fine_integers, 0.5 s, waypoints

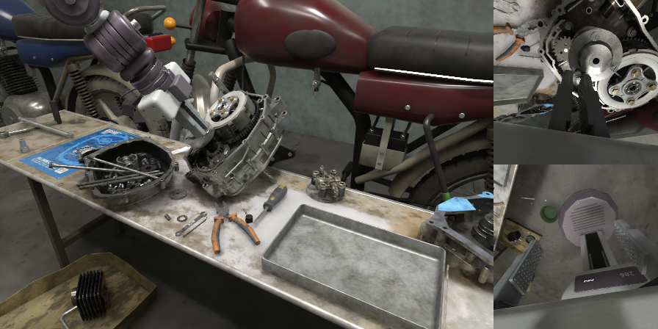R 306 43 493, 0 0 -100, 0 -100 0, 104. L 376 613 159, 59 11 -80, 42 80 42, 10. Camera 287 14 406, 25 85 -47, 96 -29 0
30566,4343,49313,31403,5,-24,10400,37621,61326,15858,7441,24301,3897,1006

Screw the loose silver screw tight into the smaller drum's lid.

30615,4332,49295,31413,5,-10,10400,37140,61042,15258,20567,17588,7832,667
